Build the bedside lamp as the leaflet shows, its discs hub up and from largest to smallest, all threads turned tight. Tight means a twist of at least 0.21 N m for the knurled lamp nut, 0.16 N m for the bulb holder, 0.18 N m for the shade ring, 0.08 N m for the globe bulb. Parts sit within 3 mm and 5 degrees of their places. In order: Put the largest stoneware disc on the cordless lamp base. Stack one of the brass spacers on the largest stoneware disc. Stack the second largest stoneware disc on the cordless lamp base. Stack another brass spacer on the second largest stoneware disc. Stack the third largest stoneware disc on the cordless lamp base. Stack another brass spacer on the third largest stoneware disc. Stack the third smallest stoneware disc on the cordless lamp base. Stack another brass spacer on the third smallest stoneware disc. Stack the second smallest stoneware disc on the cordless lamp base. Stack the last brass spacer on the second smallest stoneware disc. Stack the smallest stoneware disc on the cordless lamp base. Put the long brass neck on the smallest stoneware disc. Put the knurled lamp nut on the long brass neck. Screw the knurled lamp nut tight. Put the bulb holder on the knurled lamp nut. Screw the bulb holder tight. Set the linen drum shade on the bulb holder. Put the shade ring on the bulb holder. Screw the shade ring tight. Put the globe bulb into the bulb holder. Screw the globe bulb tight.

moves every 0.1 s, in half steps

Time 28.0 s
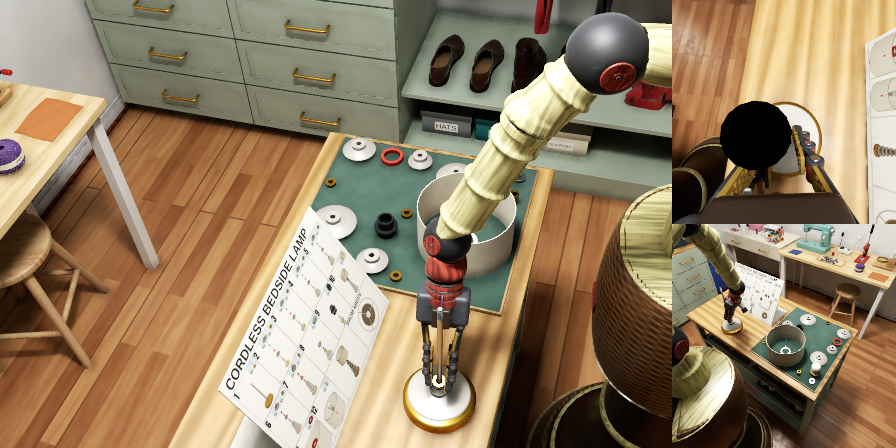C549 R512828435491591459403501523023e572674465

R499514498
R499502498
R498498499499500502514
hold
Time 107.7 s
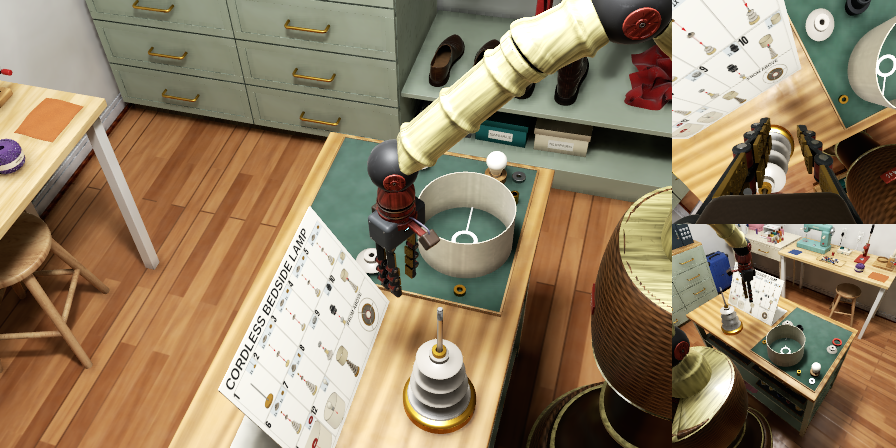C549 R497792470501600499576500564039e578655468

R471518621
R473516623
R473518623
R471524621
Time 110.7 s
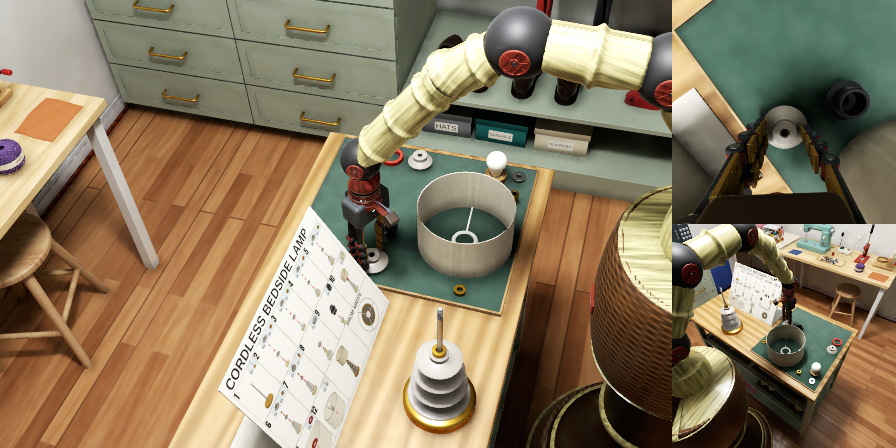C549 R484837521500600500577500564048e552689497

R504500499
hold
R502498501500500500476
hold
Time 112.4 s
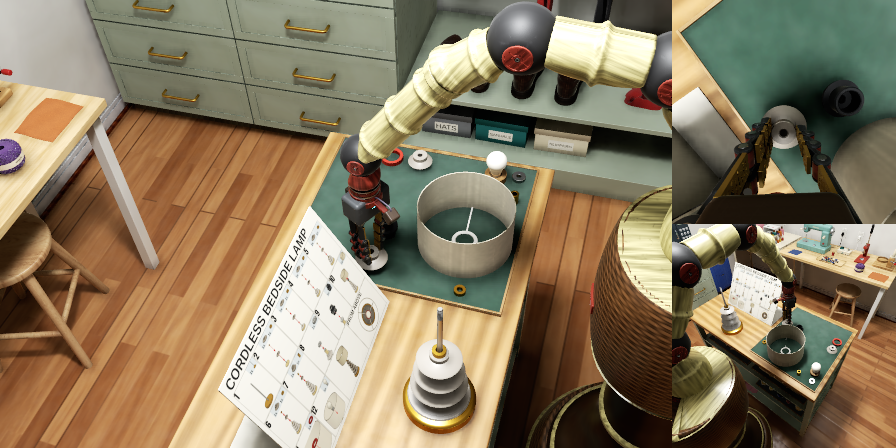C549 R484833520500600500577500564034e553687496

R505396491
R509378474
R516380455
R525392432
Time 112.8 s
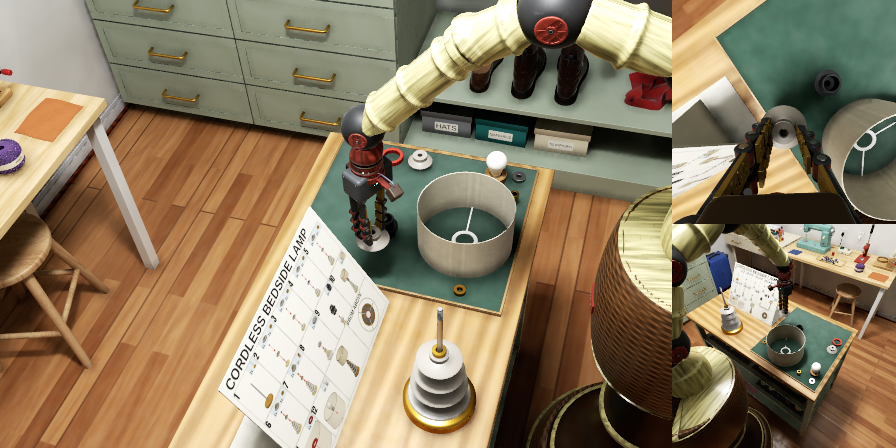C549 R486810514499600500577500564034e562672491

R529402417
R532412405
R533416401
R536420400
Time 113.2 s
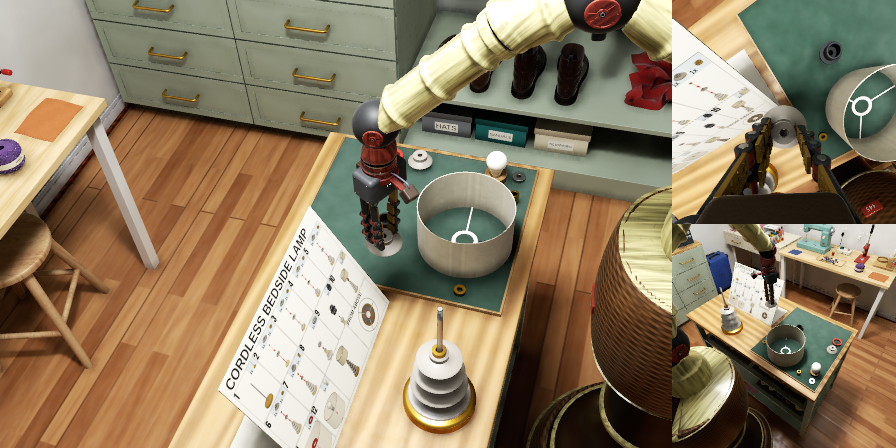C549 R492792495499600501577500564034e573658480

R535420402
R535420402
R535418402
R536418400
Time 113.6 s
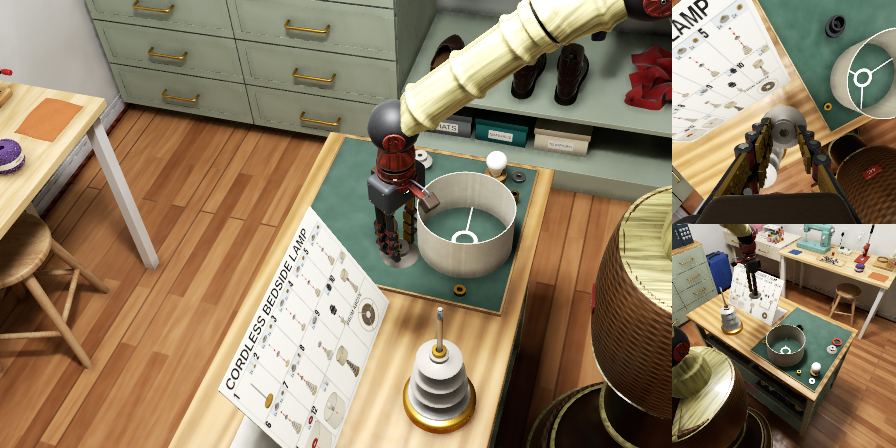C549 R499776474499600501577500564034e586649470

R535420402
R535420402
R535422404
R532434413
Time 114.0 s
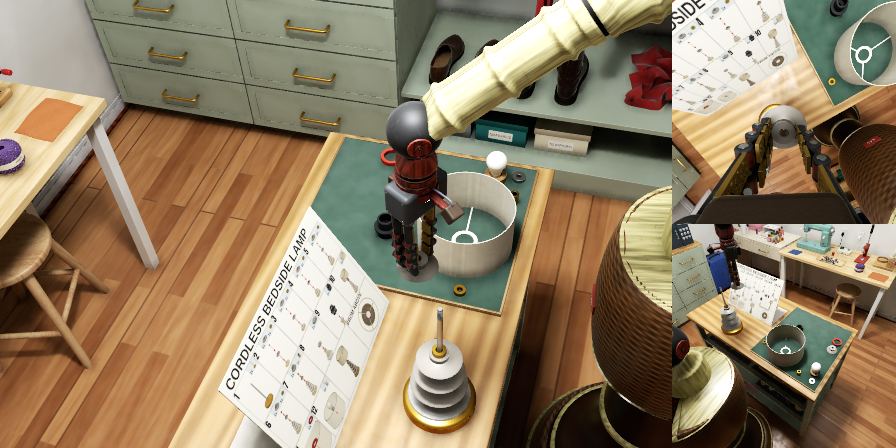C549 R505761454499600501577500564034e597642463

R526452426
R521474448
R513486466
R508494486
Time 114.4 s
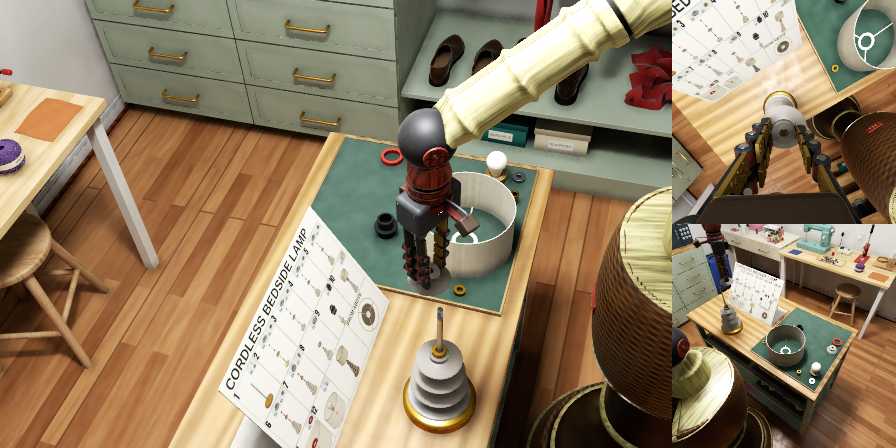C549 R508756444500600500577500564034e602640460

hold
hold
hold
hold
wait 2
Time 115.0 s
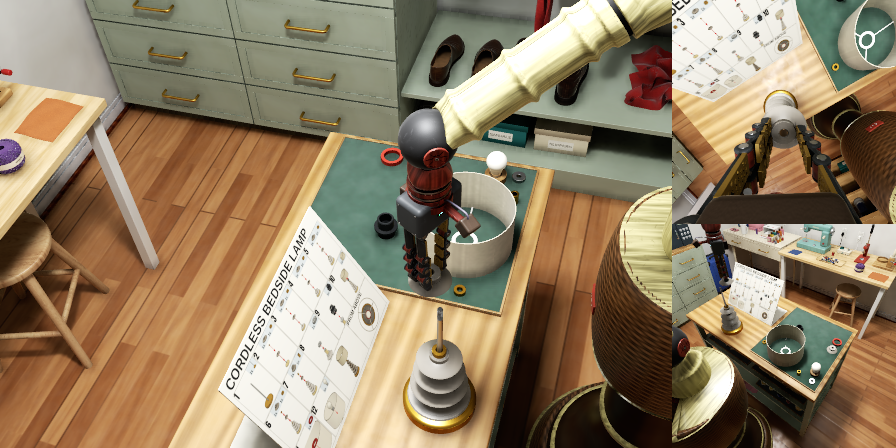C549 R508756443500600500577500564034e602640460

hold
hold
R507498489
R511500474
R517502459
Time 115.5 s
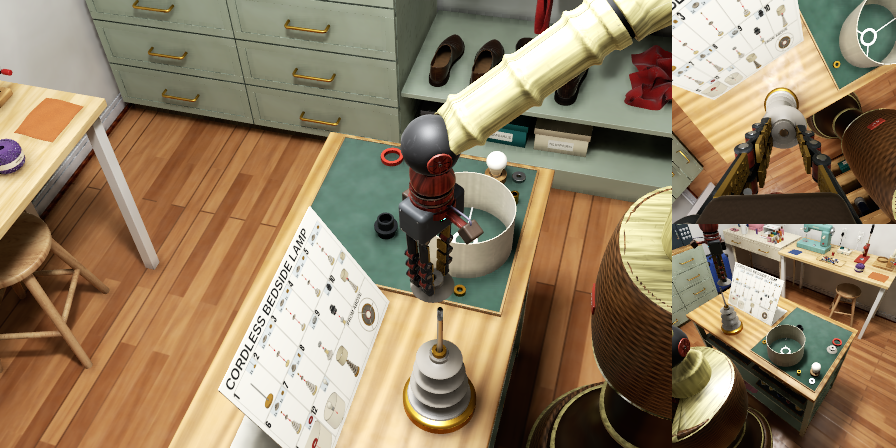C549 R509757440500600500577500564034e602640460

R518506455
R512516470
R507524489
R503530503
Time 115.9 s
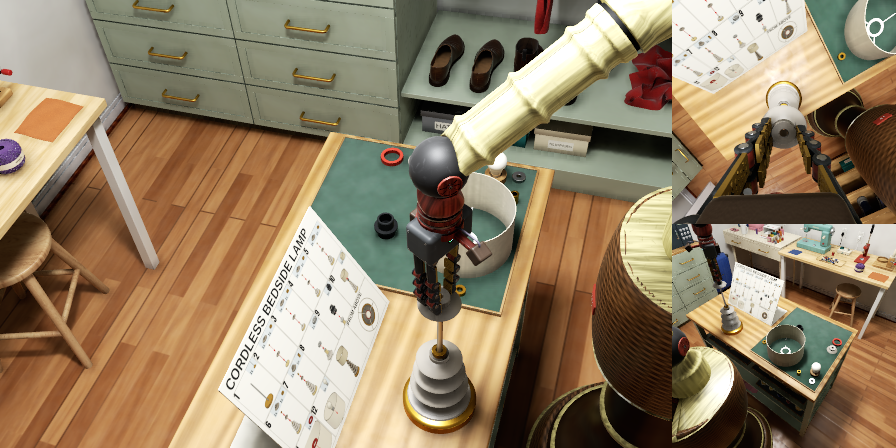C549 R511761434500600500577500564034e601641458

R501534504
R503552503
R502574501
R501592502
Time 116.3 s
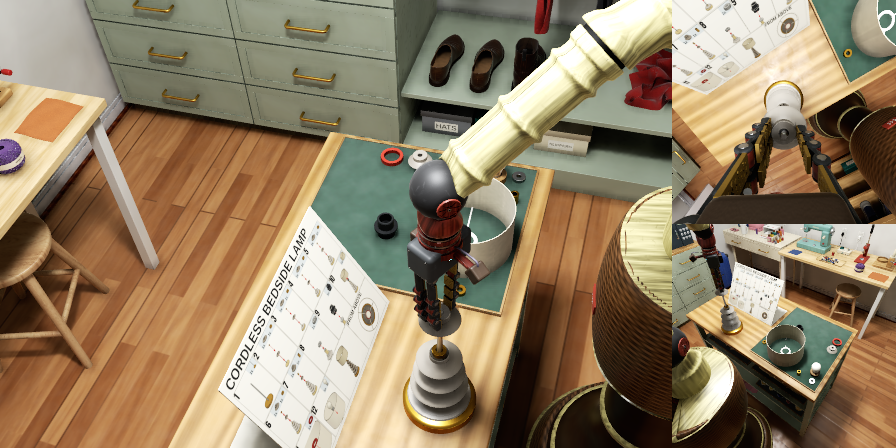C549 R511774434500600500577500564034e596644456

R499596504
R499582504
R501564502
R501540502
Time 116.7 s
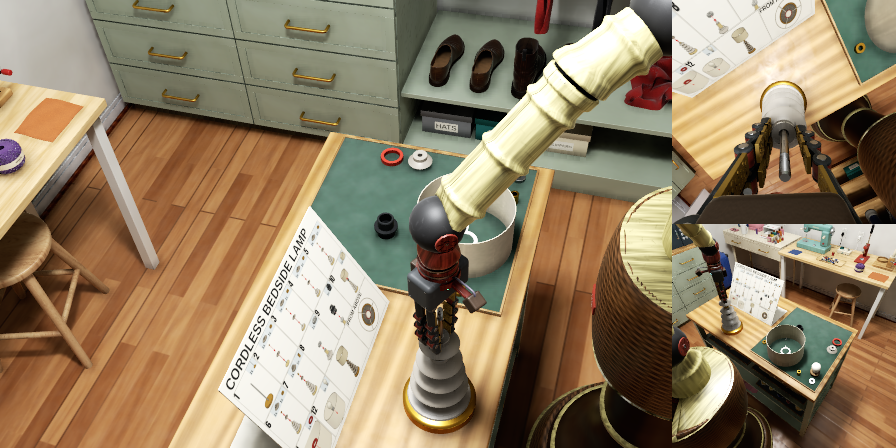C549 R511790434501600500577499564034e587650454

R501522502
R499506502
R499498502500500500513
hold
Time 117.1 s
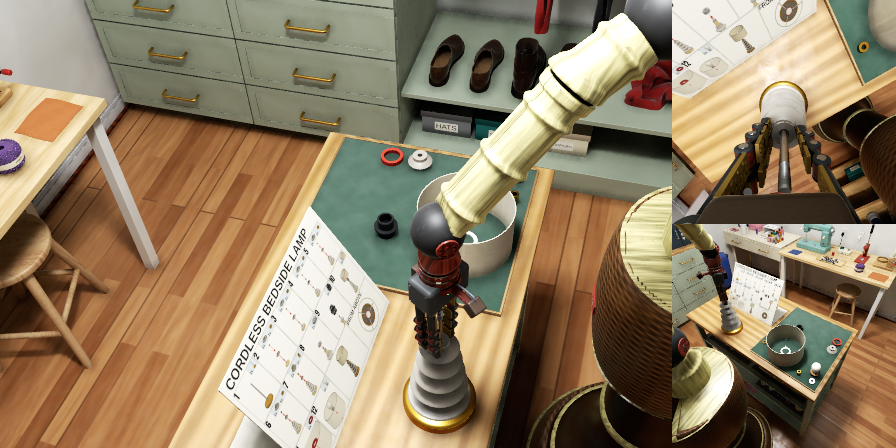C549 R511793434501600500577499564034e586651454

hold
hold
hold
hold
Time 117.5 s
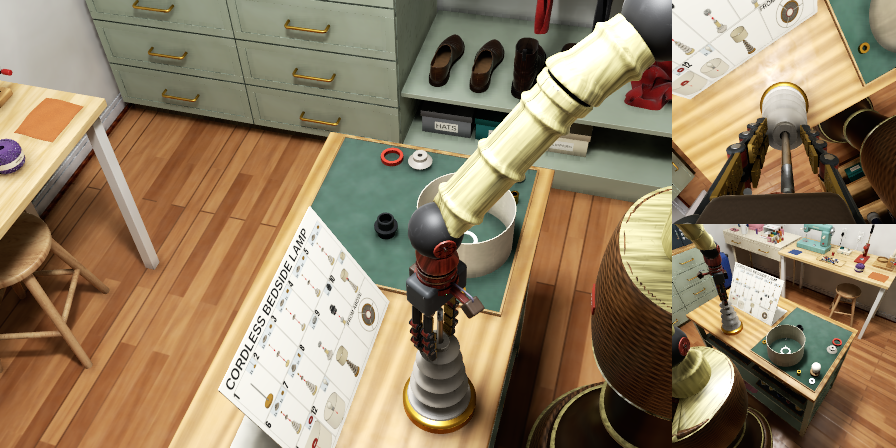C549 R511793434501600500577500564046e585652454

hold
hold
hold
hold
hold
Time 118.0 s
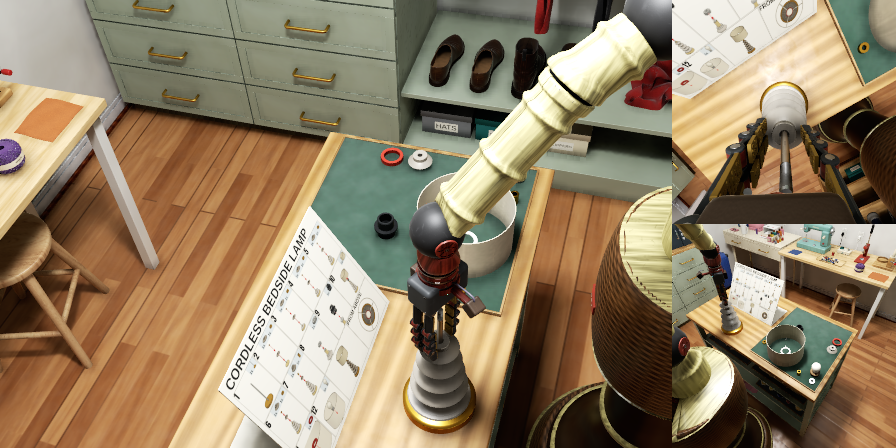C549 R511793434500600500577500564047e586651454

R495486511
R487472524
R478456544499502502500
R474454563500506500500
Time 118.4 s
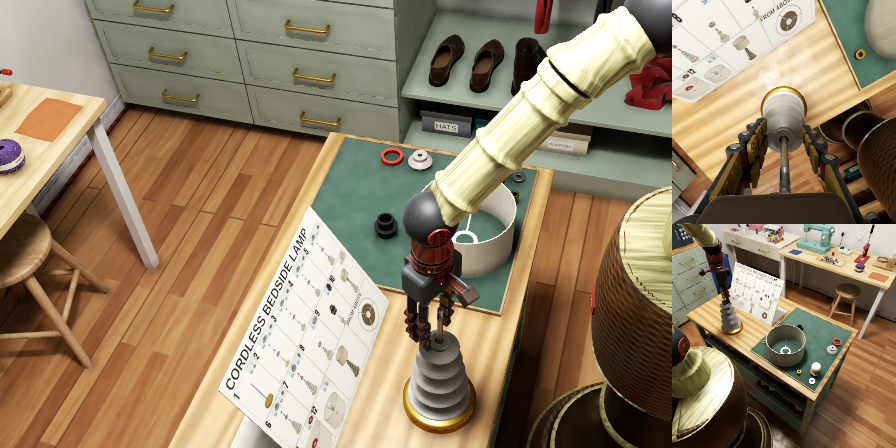C549 R508789439500600500577500563047e587650456

R489480580500514500500
R511520590500522500491
R534556594502528501500
R543570595502532501500
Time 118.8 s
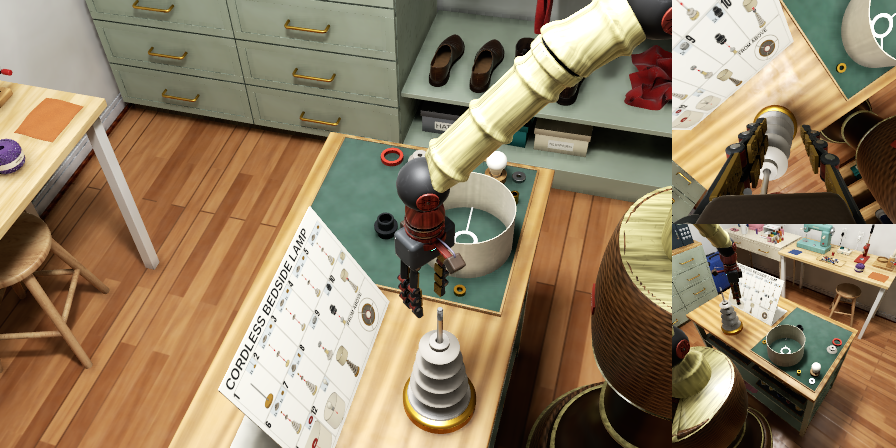C549 R509791456500600499585500552047e587650463

R547578594502532501500
R549578594502532501500
R549580594502532501500
R549578594502532501500
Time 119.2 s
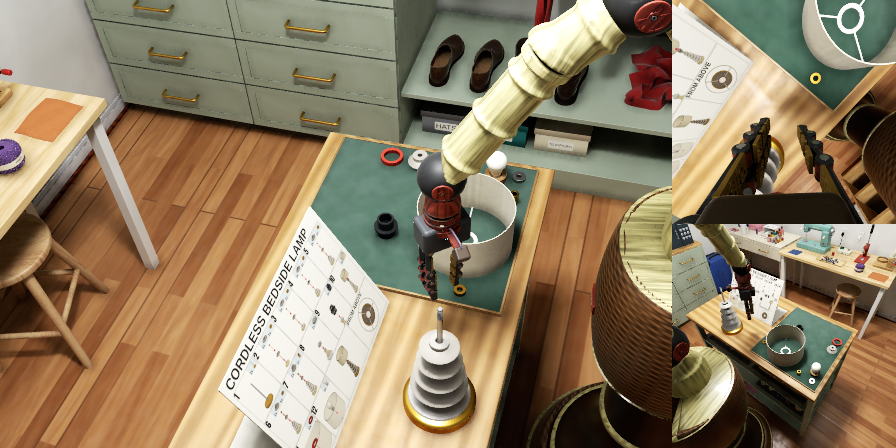C549 R518808475500600499595500531038e583655471

R547578594502532501500
R546578589502530501500
R538576573502524501500
R529568552502518501500
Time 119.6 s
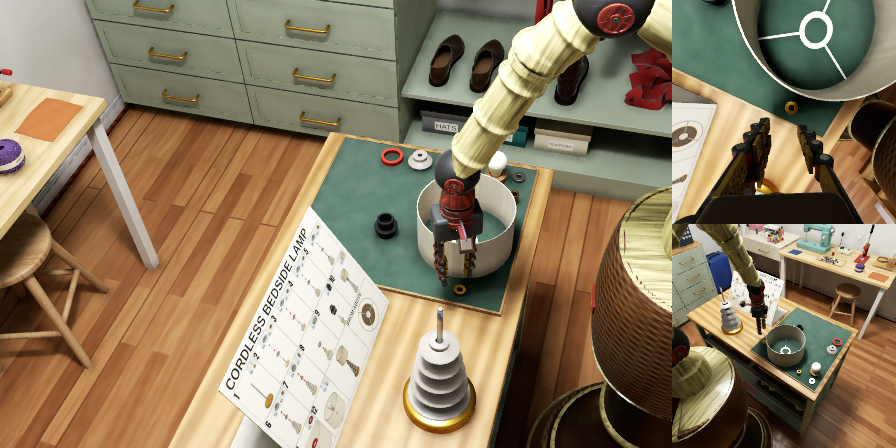C549 R527824493500600499599500511038e577663481

R517552528502510501500
R508534510
R502514501
R502504499502500501500
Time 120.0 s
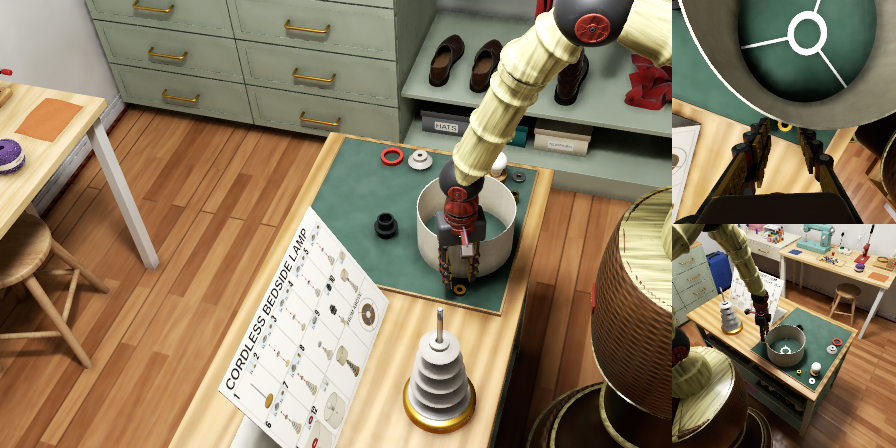C549 R529832497500600499600500507038e573668485

hold
hold
R504506501
R504518501
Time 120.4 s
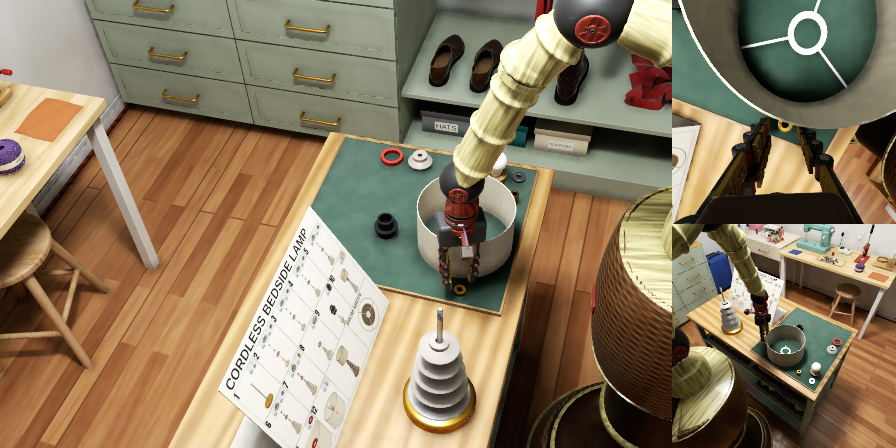C549 R529833497500600500600500507038e573668484

R506532500
R506536500
R504530501
R502520501
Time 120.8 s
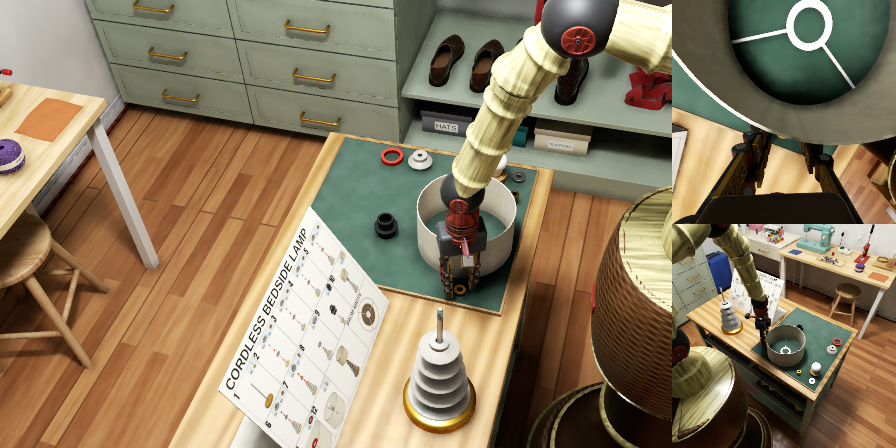C549 R530840496500600500600500507038e569674486

R502508501
hold
hold
R502496501500500500482
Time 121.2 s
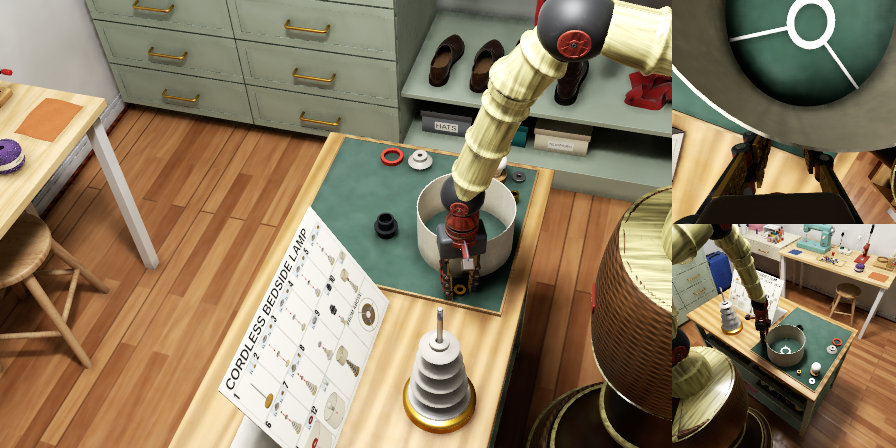C549 R530841496500600500600500507038e568675486

hold
hold
hold
hold
hold
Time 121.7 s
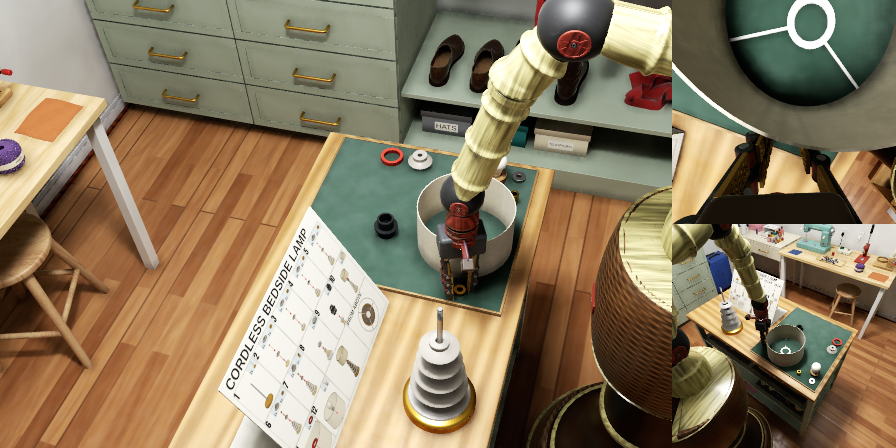C549 R530841496500600500600500507030e568675486

hold
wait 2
R502496501500500500495
hold
hold
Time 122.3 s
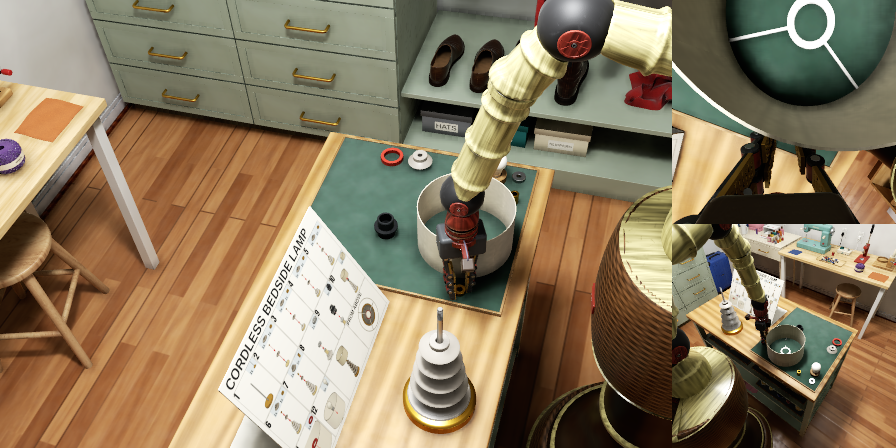C549 R530841496500600500600500507024e568675486

hold
hold
hold
hold
R504480495
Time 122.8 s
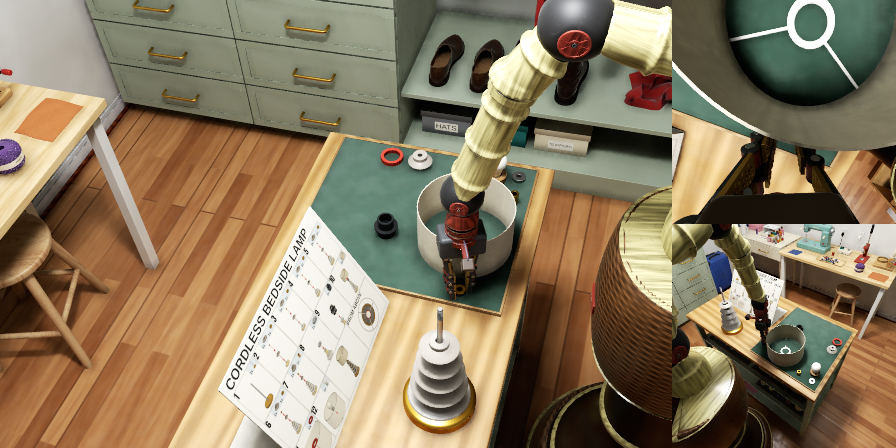C549 R530841496501600500600499507024e568674486

R502460486
R500424471
R499398456
R494380445
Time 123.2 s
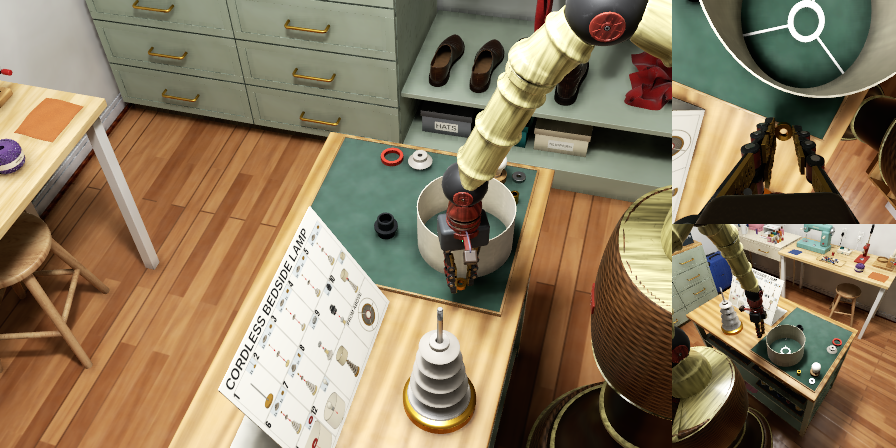C549 R529825489500600501600500507024e576664480

R490378437
R484380429
R479384426
R474386422
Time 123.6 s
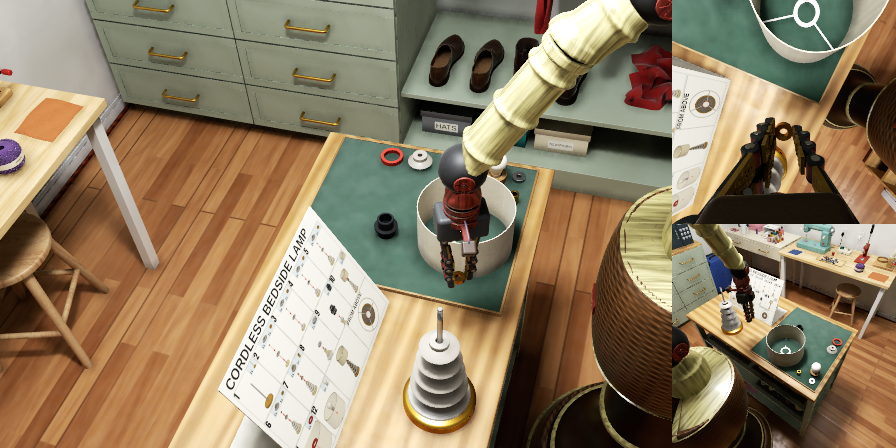C549 R525801475500600501600500507024e590651470

R474388420
R475388418
R475390417
R473388418
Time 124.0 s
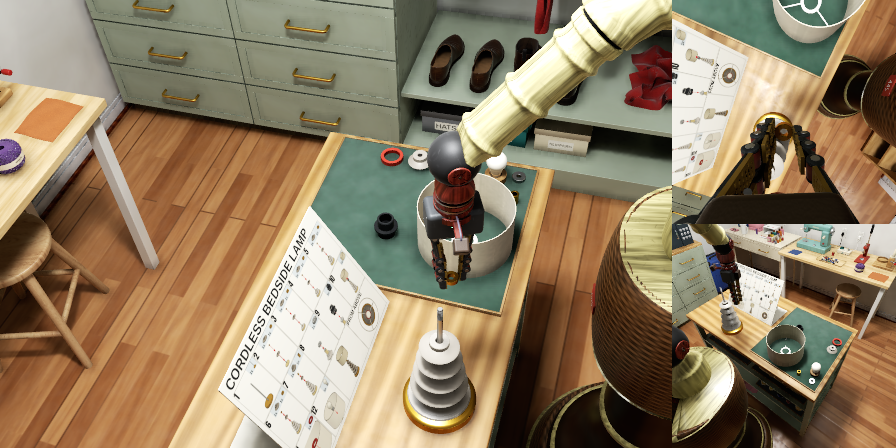C549 R519779457500600501600500506024e600643464

R474392420
R475406425
R479428432
R485458448
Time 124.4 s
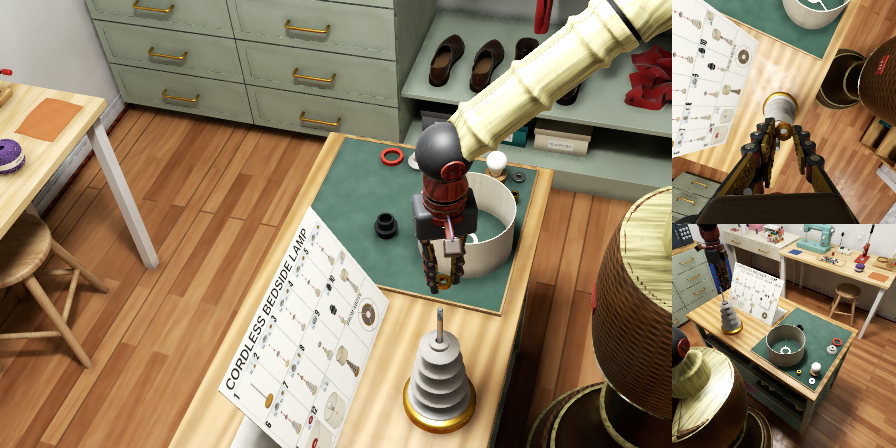C549 R514762442500600501600500506023e604640460

R491480464
R496494482
hold
hold
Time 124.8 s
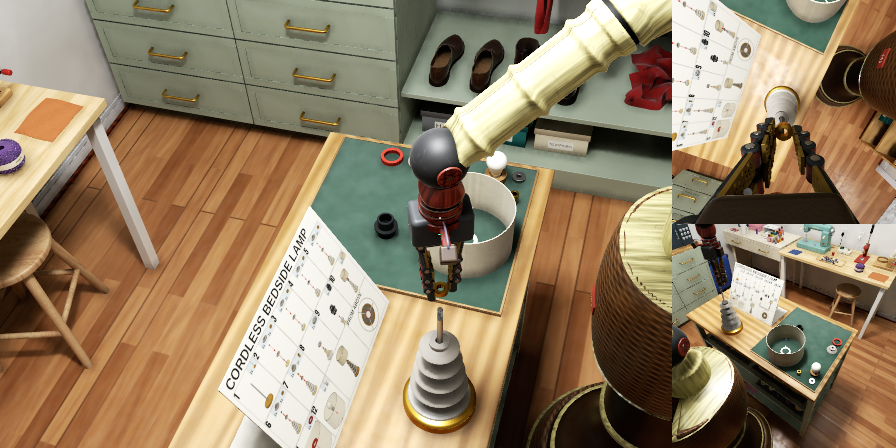C549 R512761439500600500600500506023e602640459

hold
R500498485
R497502472
R497514474
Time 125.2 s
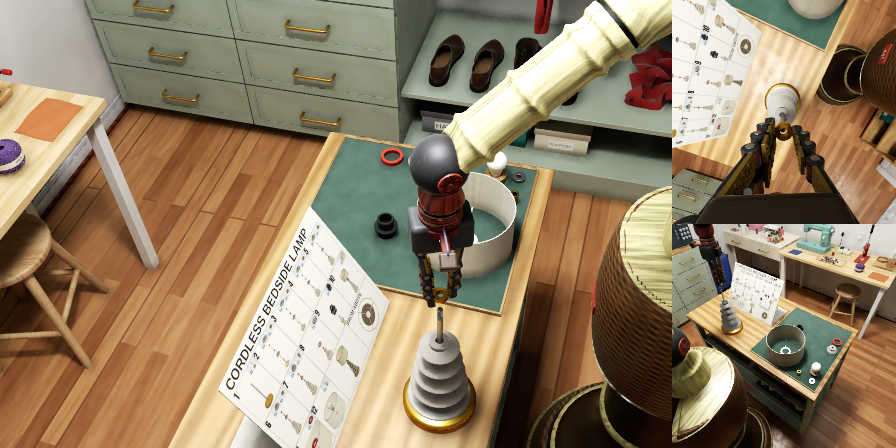C549 R512762435500600500600499506023e601640458

R497526487
R501532496
R504538501
R503558503
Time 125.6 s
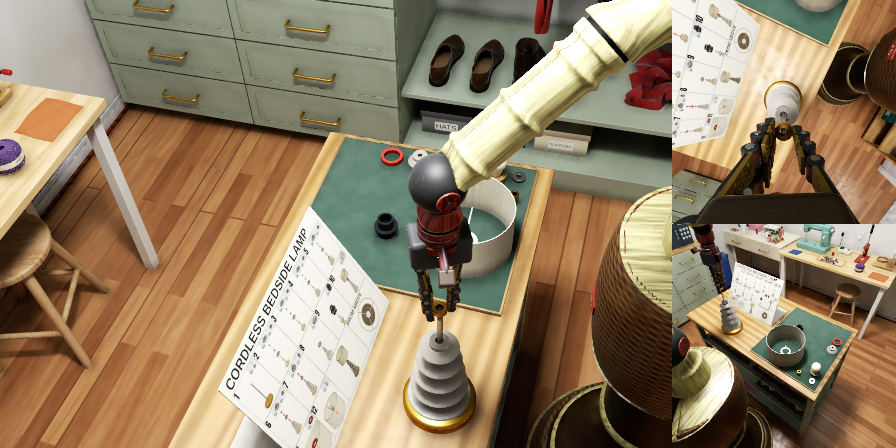C549 R511770434500600500600500506024e598642457

R501582502499500502500
R501588502
R501578502
R501552502
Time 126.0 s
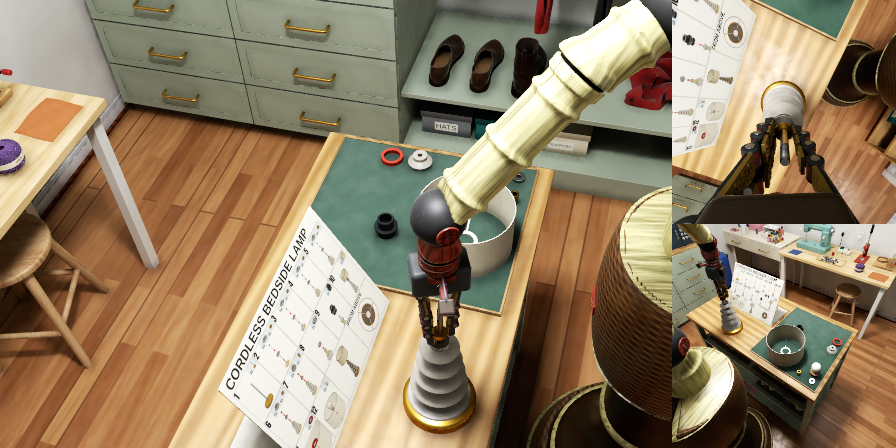C549 R512787434501600500600499506023e589648454

R501530502
hold
R501500502500500500513
hold
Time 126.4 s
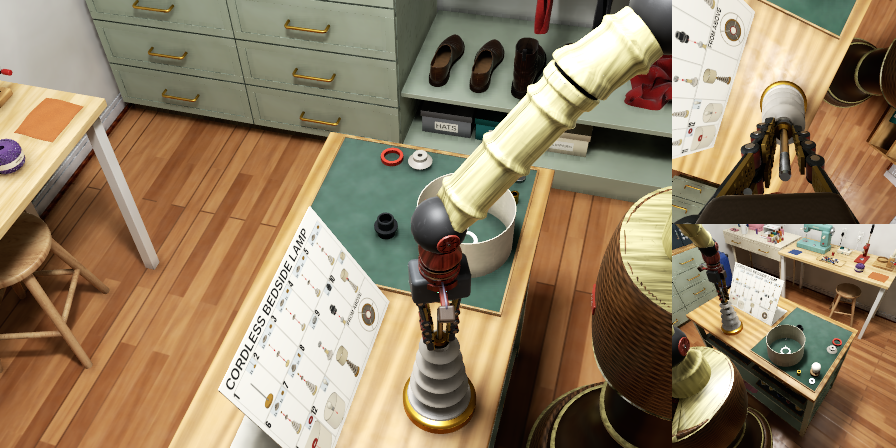C549 R512790434500600500600500506023e587649454

R501496502
hold
hold
hold
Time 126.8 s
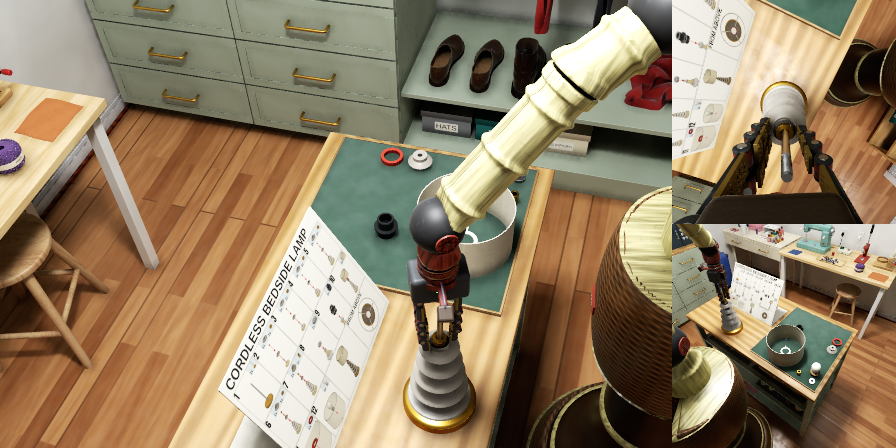C549 R511790434500600500600500506037e587650454

hold
hold
hold
hold
R502490517
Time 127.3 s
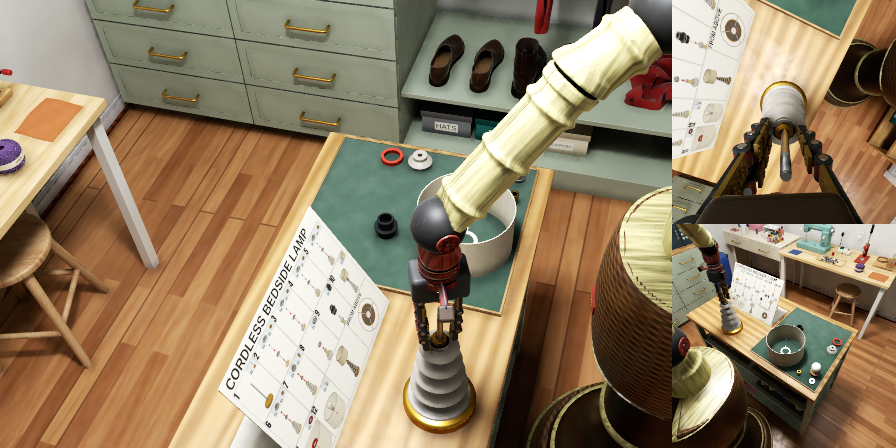C549 R511790434500600500600500507037e587649454

R501484535
R498478568499498502500
R499478593500496500500
R502488615500492500500
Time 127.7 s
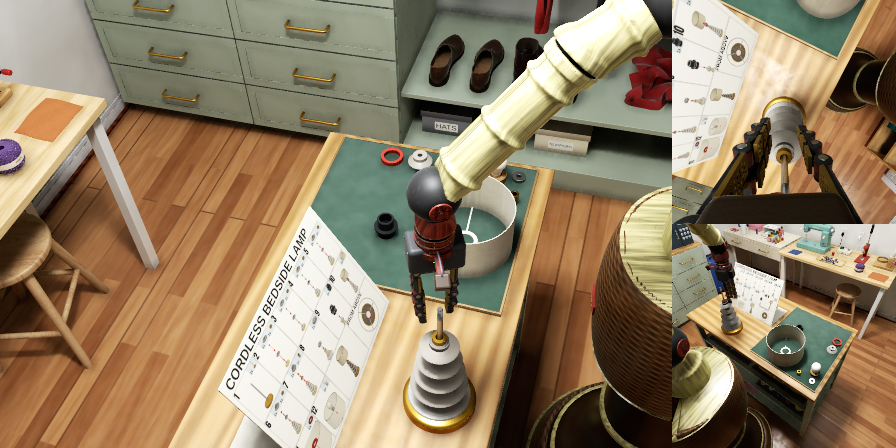C549 R511786449500600499600500508037e590647459

R506504624500488500512
R506516630502486501500
R506520630502484501500
R508522631502482501500
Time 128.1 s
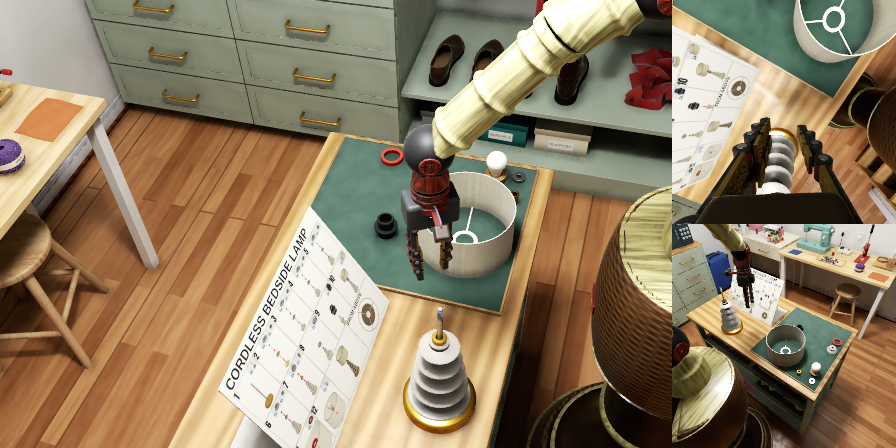C549 R512790476500600499598500519039e589648469

R508522631502482501500
R508522631502484501500
R508522631502484501500
R508522631502484501500
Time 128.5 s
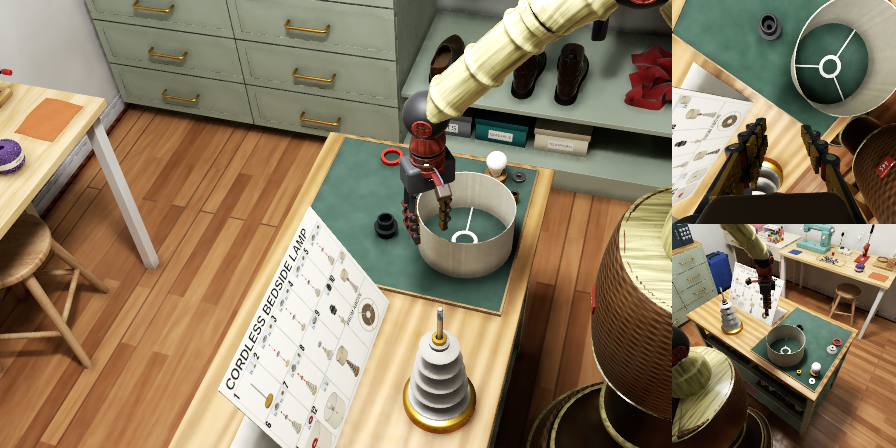C549 R513795499500600499596500529049e586651480

R508522631504484501500
R508522631504484501500
R506520630502482501500
R506522630502482501500
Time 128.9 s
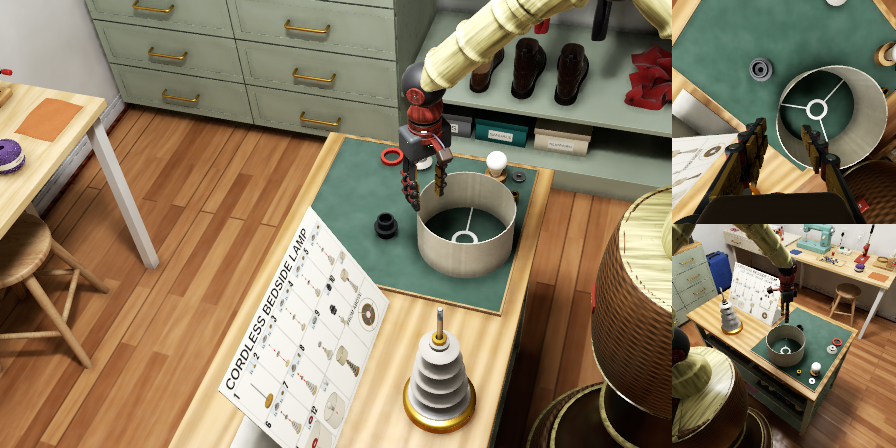C549 R515800529500600499591500542049e582656493

R508522631502484501500
R508522631502484501500
R506520630504484501500
R506522628504484501500
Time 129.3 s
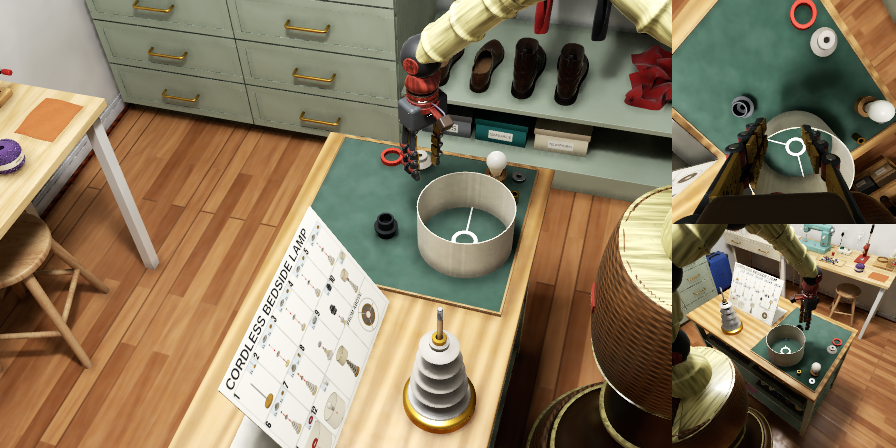C549 R517805556500600499586501551049e579663508

R506522628502484501500
R506520628502482501500
R505522628504482501500
R506534616504484501500
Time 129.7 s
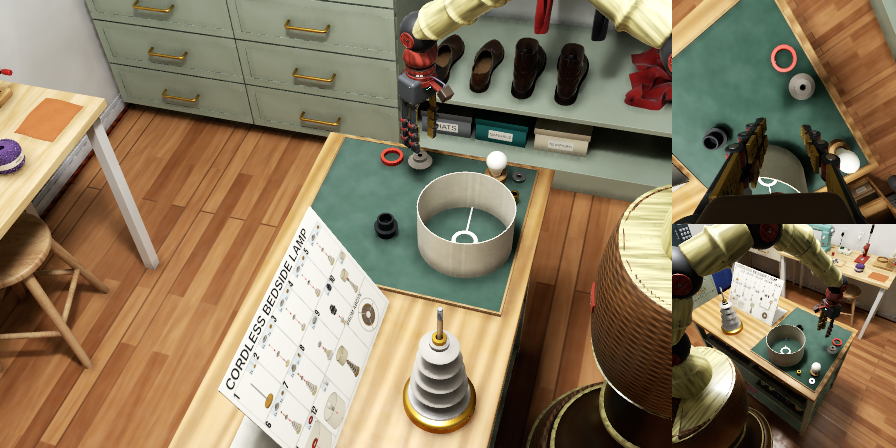C549 R518810580500600499580501560049e577673523

R506550601502486501500
R504566569502490501500
R500572539504494501500
R499556512
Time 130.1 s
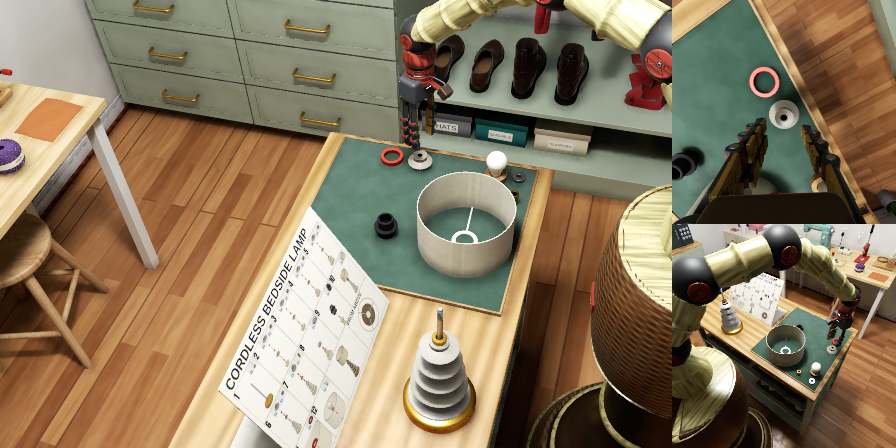C549 R519824596500600499575501566049e575687535

R500534500
R501514496
Re493524502
hold
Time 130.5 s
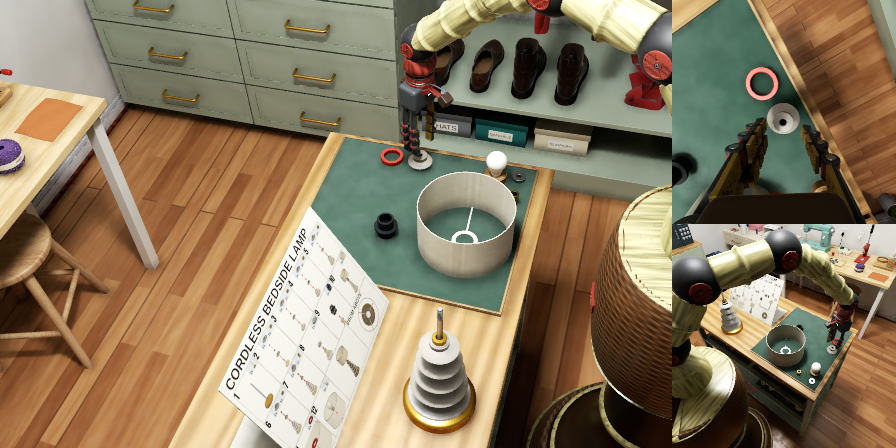C549 R519828596500600500575500566049e574690536

hold
R498506499
R498518499
R498532499
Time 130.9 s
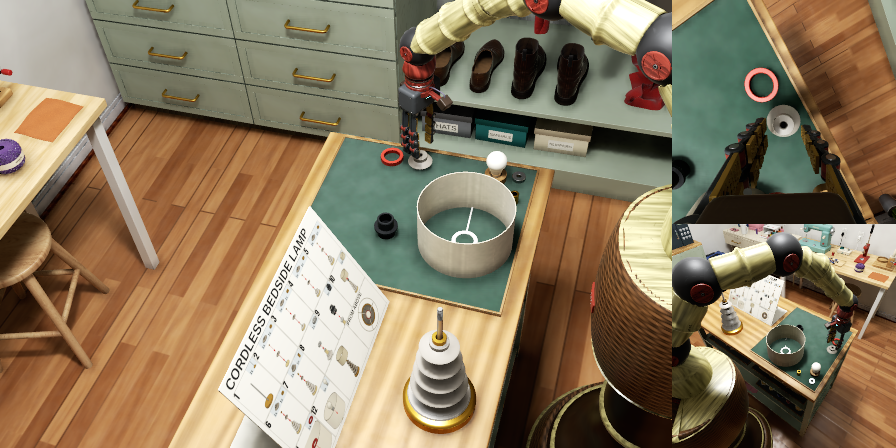C549 R519831596500600500575500566049e573692536

R500536500
R501532498
R501520498
R501506498
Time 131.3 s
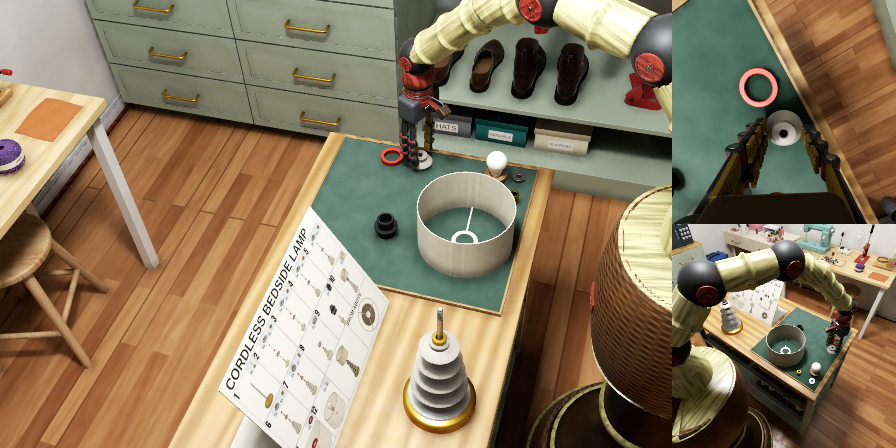C549 R518837597500600500575500566049e572697538

hold
R503496497
R503496497500498500476
hold
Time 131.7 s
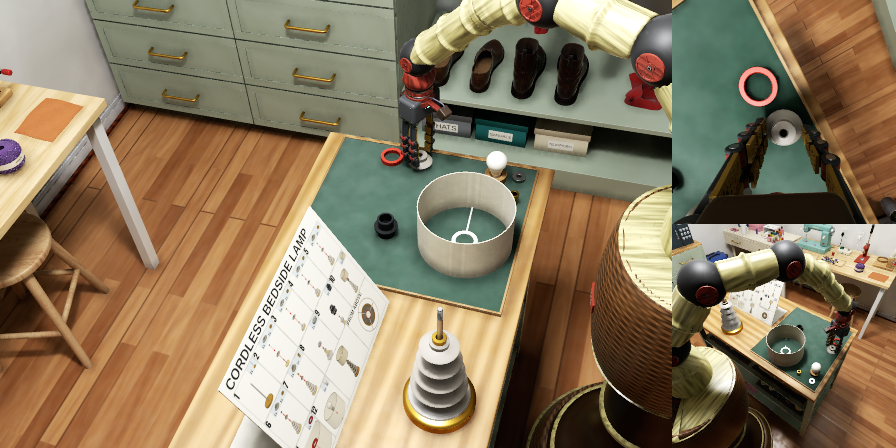C549 R518837596500600500574500567049e572697538

R501496498500500500500
hold
hold
hold
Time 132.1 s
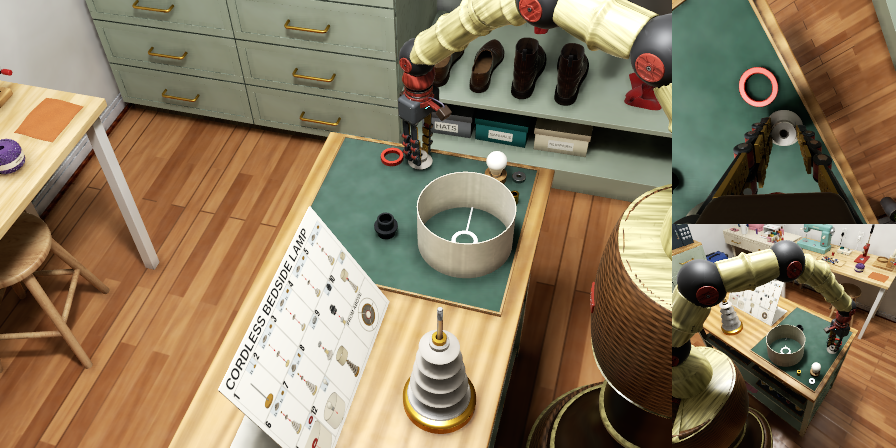C549 R518837597500600500575500567035e571697538

hold
hold
hold
hold
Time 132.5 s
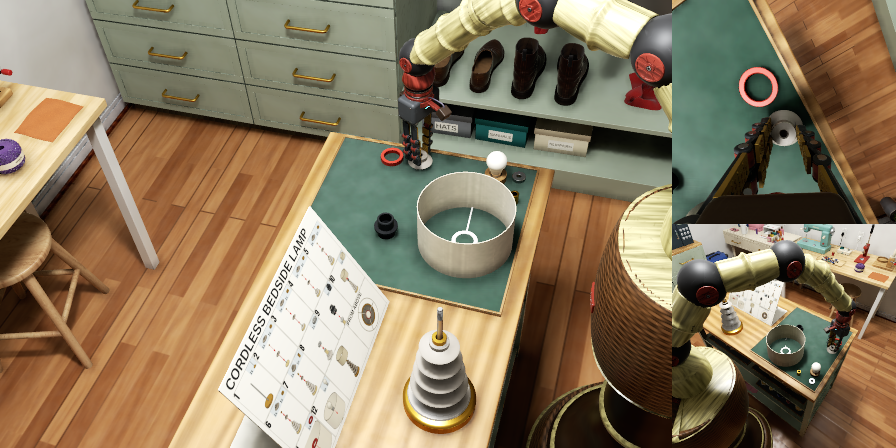C549 R518837597500600500575500567034e571697538

hold
hold
R502494494
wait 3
R501478496
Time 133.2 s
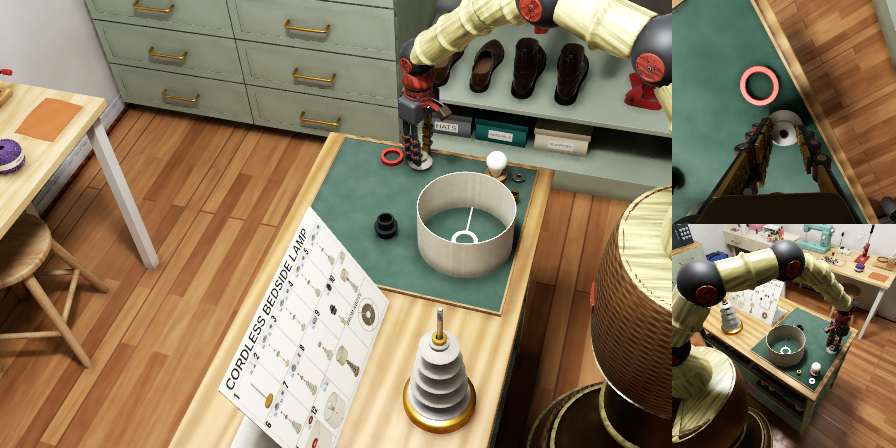C549 R518837596500600500575500567034e571697538

R500458492
R499432466
R497420435
R494414407
